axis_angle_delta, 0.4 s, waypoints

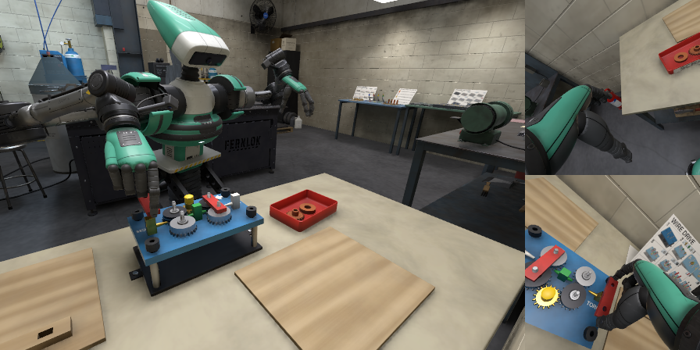R 408 -455 154, -1 -1 -100, 93 -37 0, 52, tips 15 1 125, 15 90 126, 7 45 63, -10 42 56, -22 42 51. L 378 228 251, 1 0 -100, -100 0 -1, 96, tips 15 12 123, 21 -106 124, 4 -106 125, -13 -107 122, -28 -104 102. Base. Camera 822 -707 383, -49 79 -36, 84 54 3

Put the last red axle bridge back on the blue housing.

right position: 2.4 4.5 -0.4; rotation: 0.31 -0.44 0.84 0.6; gripper: 3.7; thumb: 0.1 1.6 0.1; index: 0.1 -1.7 0.0; middle: 0.0 -0.1 0.1; ring: 0.0 0.0 0.0; little: 0.0 0.0 0.0
left position: 0.0 0.0 0.1; rotation: -0.79 -0.50 -0.35 0.1
